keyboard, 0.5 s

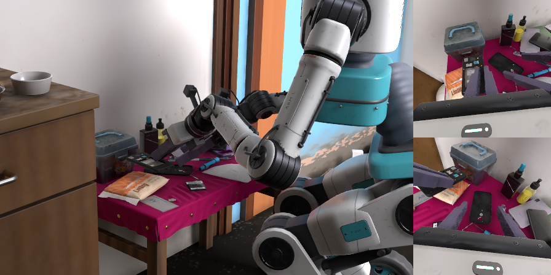R -48 655 1772, -79 60 10, 12 -1 99, 82. L -108 619 1676, -55 64 53, 70 0 72, 12. Base. Camera 706, 1 32 95, 100 -2 0

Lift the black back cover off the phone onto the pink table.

R> a19 f28 w2 i1 j1 L> x11
